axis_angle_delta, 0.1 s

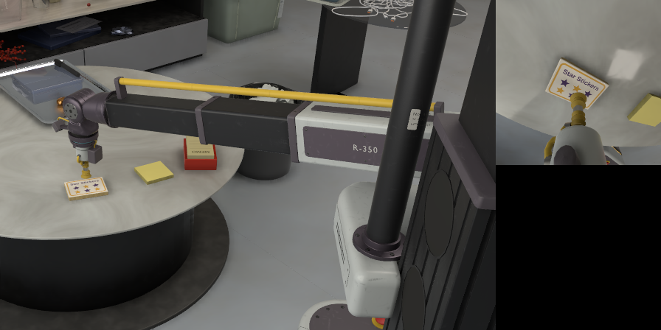R 483 763 41, 1 0 -100, 92 -40 1, 0. Camera -885 429 935, 85 -4 -52, 0 -100 7

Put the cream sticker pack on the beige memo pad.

position: -0.1 0.3 -0.3; rotation: 0.91 0.41 0.02 0.2
